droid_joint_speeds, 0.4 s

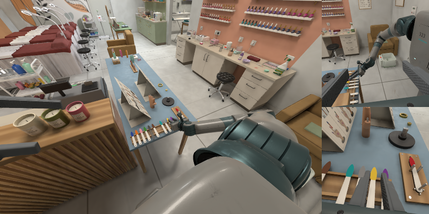R joints -7 65 -39 123 -15 -57 -92, 490 -439 74, 76 -17 -62, -22 -98 0, 25. L joints 55 35 -18 125 -55 82 -15, 399 76 576, -31 -88 -35, -95 29 10, 128. Torso joints 855. Base. Camera 118 -50 781, 55 -42 -72, -60 -80 0

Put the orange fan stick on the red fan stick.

[0.22, -0.57, -0.23, 0.12, -0.16, -0.53, -0.36, 0.80, 0.00, 0.00, 0.00, 0.00, 0.00, 0.00, 0.00, 0.00, 0.000, 0.000, 0.000, 0.000]
